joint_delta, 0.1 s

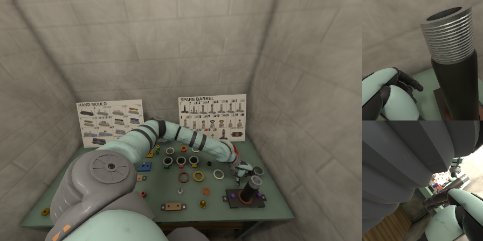R joints -48 20 -5 132 89 -59 -66, 155 -175 12, 24 27 -93, 51 78 36, 81, tips 13 -10 103, 18 89 104, 3 90 105. L joints 55 49 -73 98 71 -35 49, 462 59 61, -20 -35 -92, -85 53 -2, 44, tips 12 -1 104, 12 -78 105, 5 -37 62. Torso joints 298. Base. Head 45 36. Camera 91 62 638, 53 57 -63, 70 -71 -5

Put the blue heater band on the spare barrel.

R500500500499500500500500t500500500 L568480464444638473301501t500500500i500501499m500500500 B500500500 E500500
